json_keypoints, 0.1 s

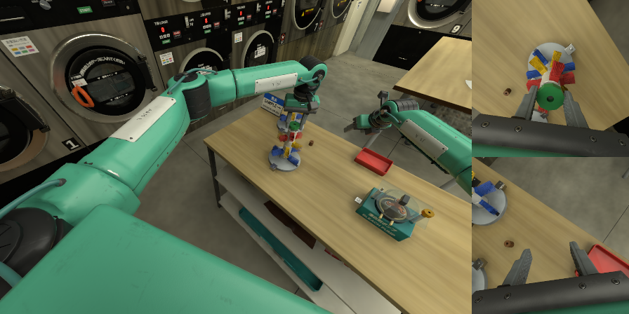R 883 -212 146, 50 21 -84, 38 -93 -1, 62. L 732 35 207, 0 0 -100, -24 97 0, 41. Base. Camera 130 29 651, 61 26 -75, 39 -92 0
{"right": {"points": [822.7, -237.3, 246.8, 867.7, -173.8, 146.6, 898.7, -249.8, 146.0]}, "left": {"points": [732.0, 36.0, 327.1, 724.5, 65.1, 207.0, 738.9, 5.8, 207.2]}, "base": [0.0, 0.0, 0.000]}

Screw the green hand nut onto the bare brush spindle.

{"right": {"points": [822.7, -237.5, 246.8, 867.7, -174.0, 146.7, 898.7, -249.9, 146.0]}, "left": {"points": [730.7, 36.0, 326.1, 733.5, 45.7, 206.1, 727.9, 25.0, 206.2]}}
